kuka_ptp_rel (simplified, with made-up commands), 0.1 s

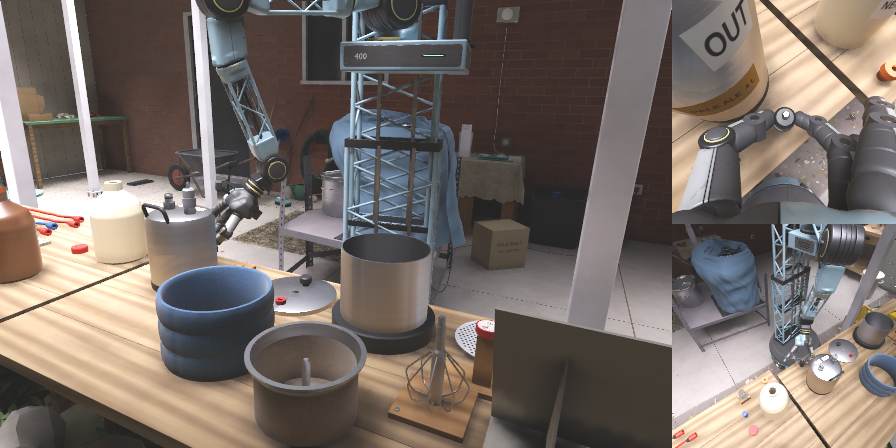R joints 44 87 -6 115 0 -63 99, 404 -431 75, 41 -52 -75, -78 -63 0, 21, tips 0 -23 175, 30 110 169, 0 22 178, -30 107 171. Torso joints 822. Camera 1492 297 507, -91 -29 -29, -31 95 1

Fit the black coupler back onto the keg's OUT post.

GRIP(6.8)
SET_middle({middle_x 0.0, middle_y 0.9, middle_z 0.0})
SET_ring({ring_x 0.0, ring_y -1.1, ring_z 0.6})
